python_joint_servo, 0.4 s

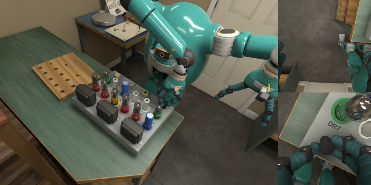R joints 133 10 -99 92 109 -62 158, 337 160 93, 15 0 -99, 56 -83 9, 16, tips 0 -16 145, 12 18 147, -12 17 146. L joints 101 107 -64 114 -64 104 -56, 342 401 273, 0 0 -100, 0 -100 0, 126, tips 0 75 145, 12 -74 147, -12 -74 147. Torso joints 467. Base. Camera 824 298 650, -59 -35 -73, -61 79 11
right.servo_j([2.316, 0.181, -1.735, 1.610, 1.902, -1.088, 2.753])
right.gripper.move(0.016)
right.move_thumb(0.000, -0.016, 0.145)
right.move_index(0.012, 0.018, 0.147)
right.move_middle(-0.012, 0.017, 0.146)
left.servo_j([1.755, 1.873, -1.121, 1.985, -1.125, 1.808, -0.977])
left.gripper.move(0.126)
left.move_thumb(0.000, 0.075, 0.145)
left.move_index(0.012, -0.074, 0.147)
left.move_middle(-0.012, -0.074, 0.147)
torso.move(0.467)
base.move(0.000, 0.000, 0.000)

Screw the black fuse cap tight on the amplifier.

right.servo_j([2.261, 0.194, -1.682, 1.624, 1.832, -1.144, 2.048])
right.gripper.move(0.023)
right.move_thumb(0.000, -0.020, 0.145)
right.move_index(0.012, 0.021, 0.147)
right.move_middle(-0.012, 0.020, 0.146)
